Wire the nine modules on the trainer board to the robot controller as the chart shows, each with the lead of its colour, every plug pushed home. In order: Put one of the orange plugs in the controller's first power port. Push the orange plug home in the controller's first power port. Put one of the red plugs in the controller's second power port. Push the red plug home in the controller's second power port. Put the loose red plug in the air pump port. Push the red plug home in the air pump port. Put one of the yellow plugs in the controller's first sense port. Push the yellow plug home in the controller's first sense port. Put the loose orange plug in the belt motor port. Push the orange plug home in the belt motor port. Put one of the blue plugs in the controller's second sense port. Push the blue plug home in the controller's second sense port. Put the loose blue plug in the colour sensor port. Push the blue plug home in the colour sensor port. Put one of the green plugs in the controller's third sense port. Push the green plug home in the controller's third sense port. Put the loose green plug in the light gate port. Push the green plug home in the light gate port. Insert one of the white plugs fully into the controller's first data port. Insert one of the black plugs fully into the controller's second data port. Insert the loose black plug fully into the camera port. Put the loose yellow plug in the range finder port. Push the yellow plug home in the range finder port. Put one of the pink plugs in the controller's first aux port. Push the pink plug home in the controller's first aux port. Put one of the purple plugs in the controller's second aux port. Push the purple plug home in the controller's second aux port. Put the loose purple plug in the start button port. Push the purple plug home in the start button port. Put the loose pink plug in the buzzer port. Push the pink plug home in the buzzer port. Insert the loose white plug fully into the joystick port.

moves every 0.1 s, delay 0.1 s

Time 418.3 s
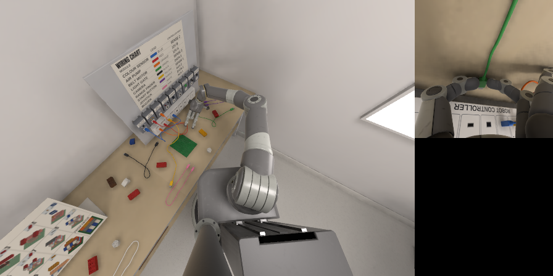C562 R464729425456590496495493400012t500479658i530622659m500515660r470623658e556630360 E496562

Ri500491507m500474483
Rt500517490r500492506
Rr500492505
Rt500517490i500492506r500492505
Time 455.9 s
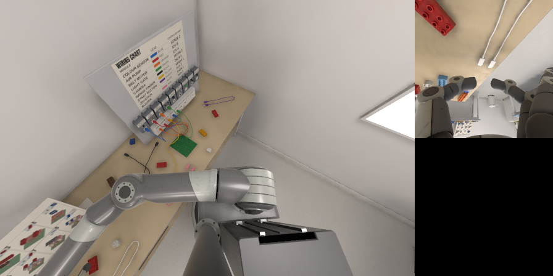C562 R374707164500590456599493485027t500474658i530623658m500524660r470624657e439621266 E496562

hold
hold
hold
hold
hold
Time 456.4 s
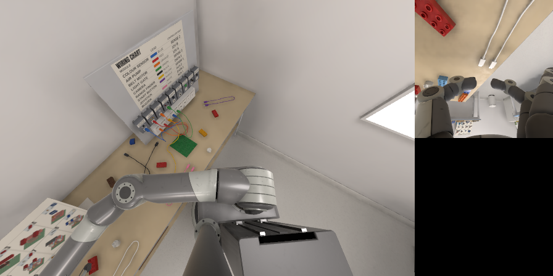C562 R374708164499590456599493484027t500474658i530623658m500524660r470624657e439622265 E496562

hold
R499499500
hold
R500500500
hold
R501501500
R501505500
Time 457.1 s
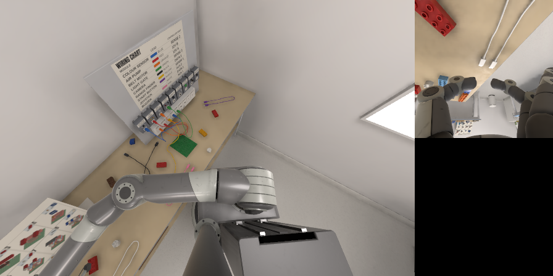C562 R374708164499590456599493484027t500474658i530623658m500524660r470624657e439622265 E496562

R501511499500499500500
R501520498500498500500
R501527497500498500500
R501531496
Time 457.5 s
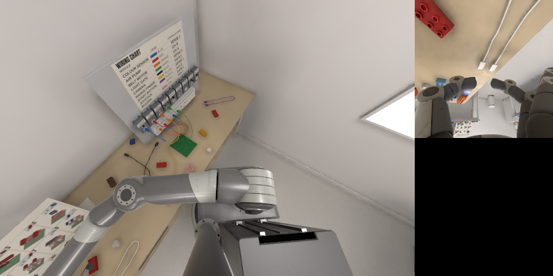C562 R374713163500590456599493486027t500474658i530623658m500524660r470624657e439625263 E496562

R501530494500499501500e504523489
R501525494500498501500
R500519495
R499512495
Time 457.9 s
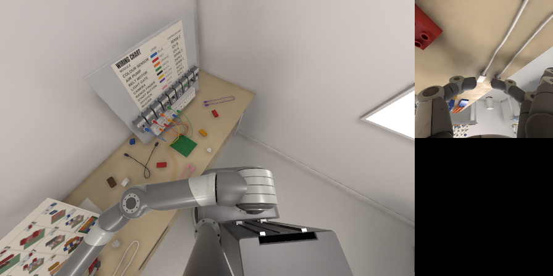C562 R375726161501590456599493489027t500474658i530623658m500524660r470624657e441634258 E496562

R500507496
R500504498
R500502500
hold
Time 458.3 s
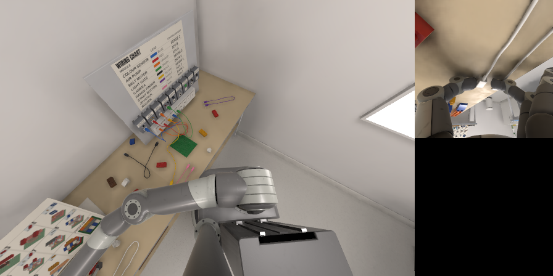C562 R374729159501590456599494489027t500474657i530623658m500524660r470624657e442636255 E496562

Rt500499501
hold
Rt500499502
Rt500504501m500495500
hold
R501502500m500495500
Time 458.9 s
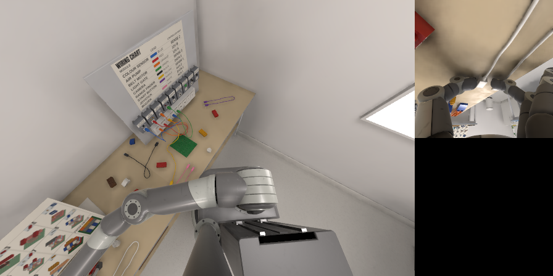C562 R374729159500590456599494489025t500475657i530623658m500523660r470624657e442636255 E496562

Rt500503500m500495500
Rm500495500
Rt500503500m500495500
R501502500t500502499i500500499m500494497r500499501
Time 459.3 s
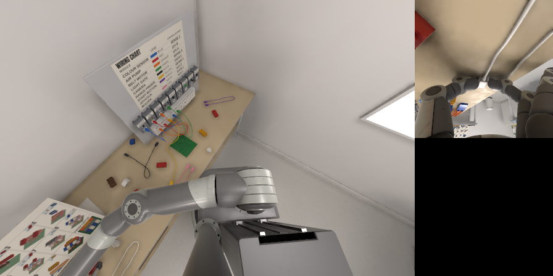C562 R374729159500590456599494489015t500478657i530623658m500517660r470624657e442636255 E496562

Rt500509496i500497502m500485491r500493506
Rt500515492i500494505m500476484
Rt500515491i500494505r500492506
Rt500517491i500495504m500476485r500492506
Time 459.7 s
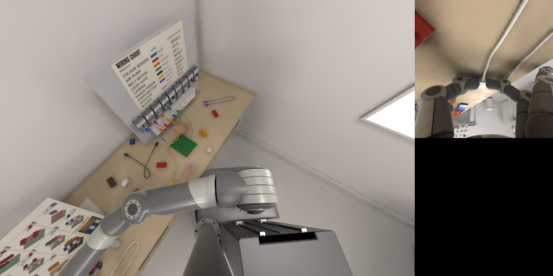C562 R374729159500590456599494489011t500479657i530616664m500514658r470620661e442636255 E496562

Ri500495503r500492506
Ri500496503r500492505
Ri500497502r500492505
R501502500i500496503r500492505
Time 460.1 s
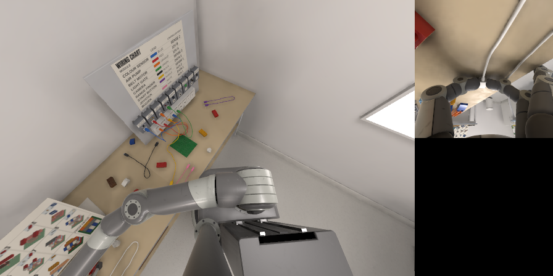C562 R374729159500590456599494489011t500480657i530610669m500514659r470610668e442636255 E496562

Ri500498501r500492505
Rm500475485r500493504
R501499500
R501496500i500496502
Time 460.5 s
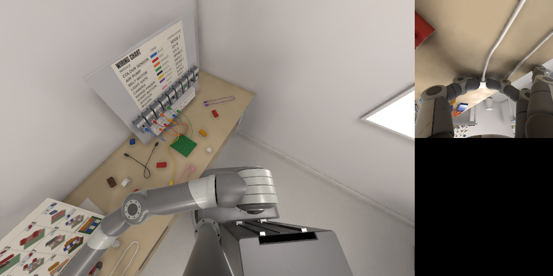C562 R374729159500590456599494489011t500480657i530608670m500514659r470600674e442636254 E496562

R501491500t500515492i500495503m500478487r500498501
R500486501t500511494i500493504m500483491r500496502
R500484501t500508496i500493504m500488494r500496502
R500483500i500496502m500489495r500498501
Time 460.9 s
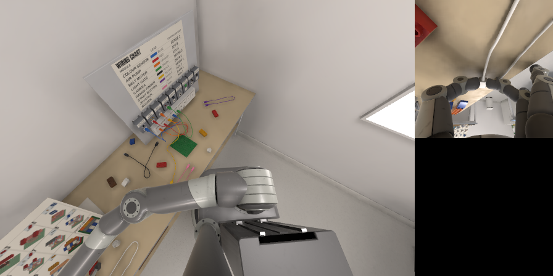C562 R374726159500590456599494489011t500480657i530603673m500514659r470597676e441634256 E496562

R501483500t500508496
R501486500r500500499
hold
hold
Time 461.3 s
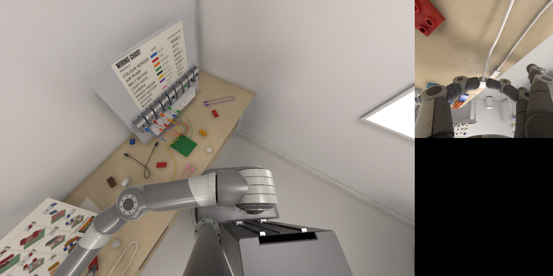C562 R374719159500590456599494489011t500480658i530599675m500514660r470595677e440629258 E496562

R500500500
hold
Ri500512493r500510495
Ri500516490r500516491
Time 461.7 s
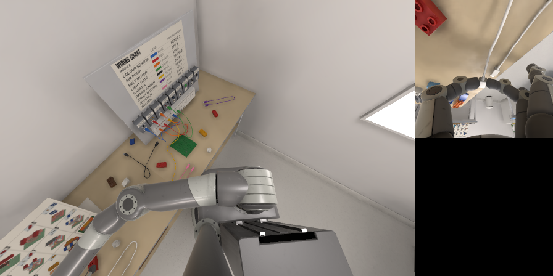C562 R374719159501590456599494489011t500480658i530599675m500514660r470595676e440629258 E496562

Ri500516490r500516491
Ri500514490r500515490
Ri500512490r500514490
Rr500512491
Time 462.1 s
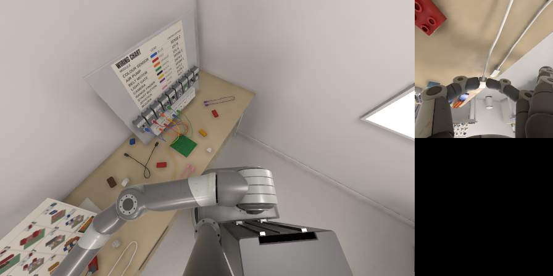C562 R374719159501590456599494489011t500480658i530620662m500514660r470615664e440629258 E496562

Ri500506495r500508493
Ri500506495
hold
hold
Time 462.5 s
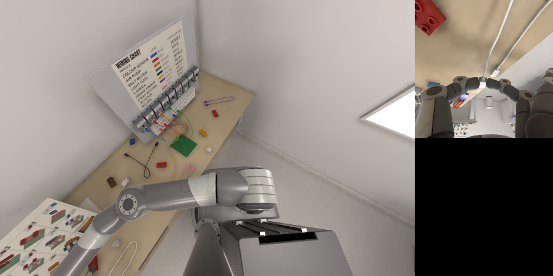C562 R374719159501590456599494489011t500480658i530626656m500514660r470625656e440629258 E496562

R501490500499500500500
R501478500498500500500
R500461500494501501500e497485522
R500446499490502501500e498485533
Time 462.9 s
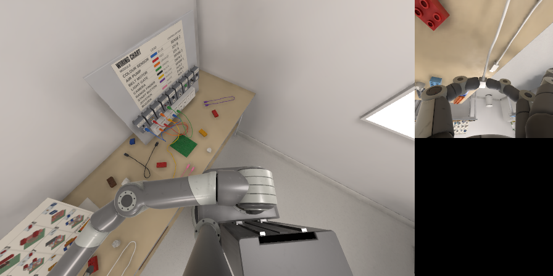C562 R375712159500589453599494489011t500480658i530626656m500514660r470626656e440626260 E496562

R499431499485503501500e500485541
R498422497480504502500e503488546
R498419495478505503500e506493545
R498418495477505504500e506497539
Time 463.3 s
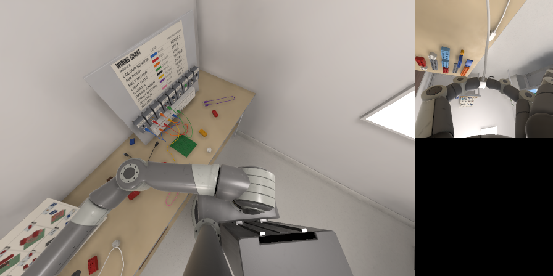C562 R374681158494575434599494484011t500480658i530626656m500514660r470626656e440620277 E496562

R499418494477505504500e506501532
R499419494479506504500e507502527
R498418494482506503500e504493517
R498418494486505503500e502483508
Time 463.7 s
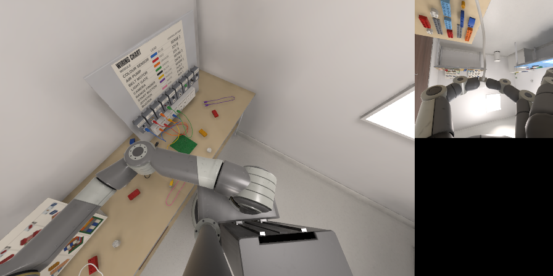C562 R373645155483550415597494477011t500480658i530626656m500514660r470626656e442618292 E496562

R498419494491504502500e501470500
R498419495496505501500e502459495
R500421496498505501500
R502425499499505501500
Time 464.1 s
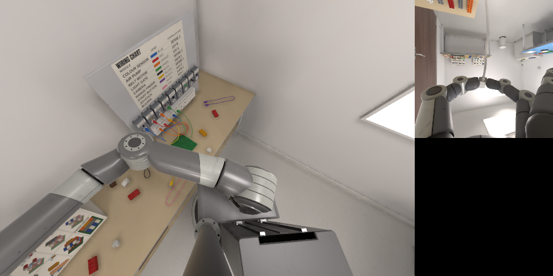C562 R372608152476541412595493471011t500480658i530626656m500514660r470626656e444604293 E496562

R505440504500505500500
R506456508500505500500e510471504
R504477507e506486504
R501492503e502496502
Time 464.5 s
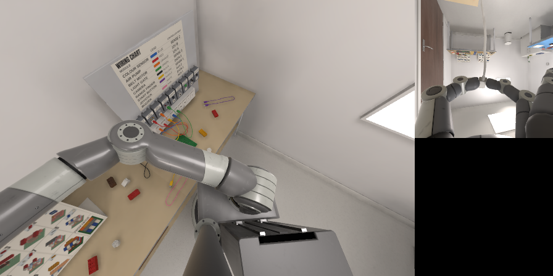C562 R373585154469541414593493464011t500480658i530626656m500514660r470626656e447586292 E496562

Re500501501
hold
hold
hold
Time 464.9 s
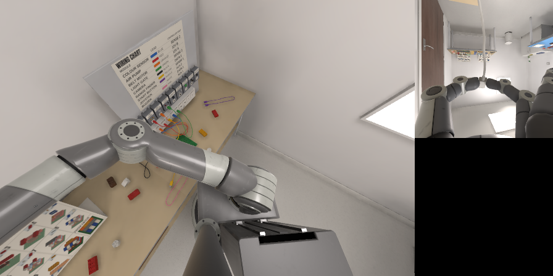C562 R374584155469541414593493464011t500480658i530626656m500514660r470626656e448585292 E496562

R500500500500501500500
R502499505500502500500
R508496515500503500500
R514495525501505500500
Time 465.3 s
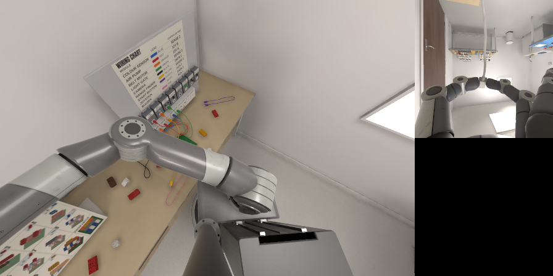C562 R374584157468540415592494462011t500480658i530626656m500514660r470626656e448585294 E496562

R518496532501507500500e520485534
R520499536501507499500
R521500541501508499500
R522500547501509499500
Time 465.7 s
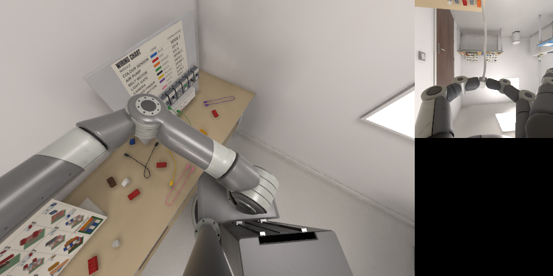C562 R382583171459541419588493452011t500480658i530626656m500514660r470626656e457578308 E496562

R525500552501510499500e543481542
R526500556502511499500e549483542
R526500561502511499500e555485541
R527500563502512498500e556493540
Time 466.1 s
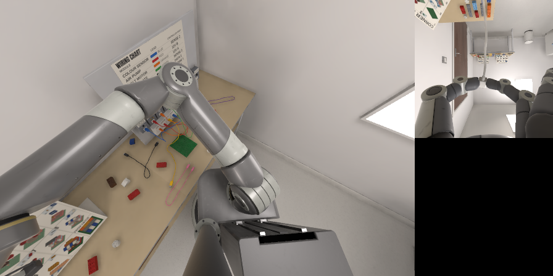C562 R392583195446543427578494438011t500480658i530626656m500514660r470626656e476569327 E496562

R528500565502513498500e556501538
R527500566501513498500
R526500568501513498500
R527499569502513498500e565509526
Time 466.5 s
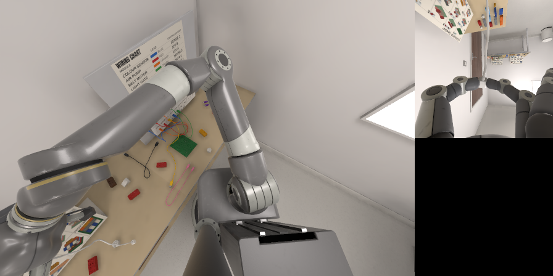C562 R404583225434545440564493424011t500480658i530626656m500514660r470626656e503568344 E496562

R529499572502514498500e567515522
R530500575501514498500e570520517
R531500576501515497500e571522512
R532499576501515497500e570522505
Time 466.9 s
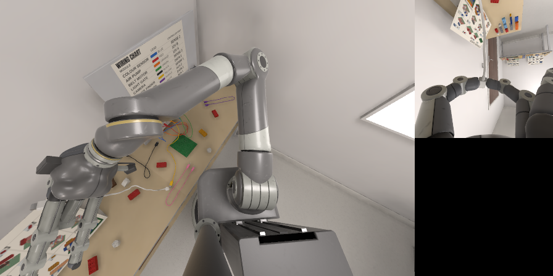C562 R417583257424547456547493412011t500480658i530626656m500514660r470626656e533575354 E496562

R532499575501515498500e568523498
R534499575501515497500e565524493
R536500574501515497500e561523487
R536499573501515497500e558520483
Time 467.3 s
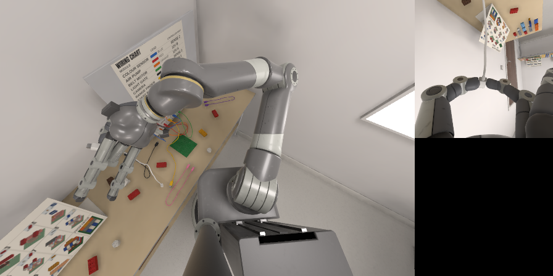C562 R431583291417549474526493404011t500480658i530626656m500514660r470626656e564586354 E496562

R538499572501516497500e554518479
R540499571501516497500e550515475
R542499571500515497500e546514473
R543499570500516498500e541513472
